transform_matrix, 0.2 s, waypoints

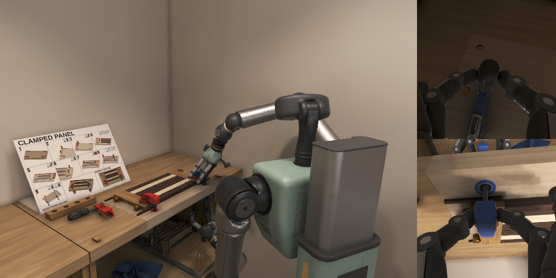R 548 136 915, 36 21 -91, -51 86 0, 18, tips 0 -20 144, 23 79 145, 0 16 145, -23 89 140. L 593 165 701, 78 28 56, -34 94 0, 21, tips 0 22 145, 23 -86 141, 0 -17 147, -23 -82 144. Base. Camera -655 650 1413, 89 -39 -24, -40 -92 1
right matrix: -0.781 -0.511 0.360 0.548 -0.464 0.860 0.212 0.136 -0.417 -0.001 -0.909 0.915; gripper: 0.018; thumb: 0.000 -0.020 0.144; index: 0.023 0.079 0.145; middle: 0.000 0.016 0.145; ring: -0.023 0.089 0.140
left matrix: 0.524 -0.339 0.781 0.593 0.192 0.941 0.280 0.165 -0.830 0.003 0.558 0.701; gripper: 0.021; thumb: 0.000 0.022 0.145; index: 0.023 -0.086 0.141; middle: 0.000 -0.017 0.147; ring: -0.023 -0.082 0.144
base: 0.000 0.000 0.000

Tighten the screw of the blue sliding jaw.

right matrix: -0.782 -0.508 0.361 0.549 -0.463 0.861 0.209 0.135 -0.417 -0.004 -0.909 0.913; gripper: 0.004; thumb: 0.000 0.004 0.132; index: 0.023 0.078 0.145; middle: 0.000 -0.018 0.127; ring: -0.023 0.090 0.140
left matrix: 0.556 -0.050 0.830 0.593 0.031 0.999 0.039 0.168 -0.831 0.004 0.557 0.701; gripper: 0.038; thumb: 0.000 0.030 0.145; index: 0.023 -0.097 0.134; middle: 0.000 -0.027 0.147; ring: -0.023 -0.094 0.137
